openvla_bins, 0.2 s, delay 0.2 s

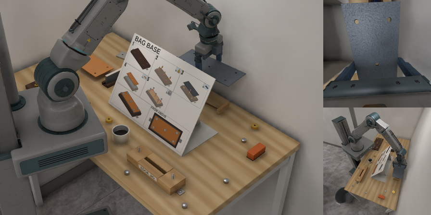R 180 -156 1861, 8 73 68, 66 -55 51, 109. Base. Camera 1202, 0 -79 -62

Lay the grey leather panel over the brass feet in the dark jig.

106 101 114 128 129 128 243 128 128 128
